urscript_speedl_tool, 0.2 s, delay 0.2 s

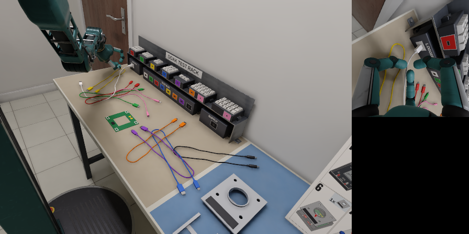R -261 502 1108, 57 70 42, 80 -38 -46, 17, tips 0 -17 136, 14 8 136, -15 9 137. Base. Camera 554, 6 60 80, 100 -9 0

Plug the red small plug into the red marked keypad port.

speedl(in_tool([-0.160, 0.156, -0.045, 0.71, -0.05, -0.70]), a=5)
rq_move(225)
set_thumb([0.000, 0.000, 0.000])
set_index([0.000, 0.000, 0.000])
set_middle([0.000, 0.000, 0.000])
set_base([0.000, 0.000, 0.00])
